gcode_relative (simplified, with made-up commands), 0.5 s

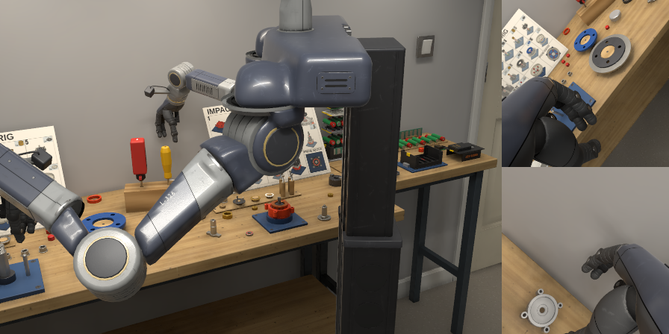R 455 -677 189, -4 6 -100, 63 -77 -7, 80, tips 15 -1 125, 23 94 125, 6 94 126, -10 40 66, -22 39 59. L 534 166 274, 0 0 -100, -14 99 0, 17, tips 15 -31 124, 24 -62 126, 7 -63 126, -10 -40 66, -21 -39 59. Base. Camera 27 1054 743, 8 -93 -36, -100 -8 -2

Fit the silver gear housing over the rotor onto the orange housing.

T1 G91 G1 X1.6 Y-4.4 Z-107.9
T2 G91 G1 X-0.4 Y0.1 Z0.2 A0.0 B0.0 C0.0 S17.1
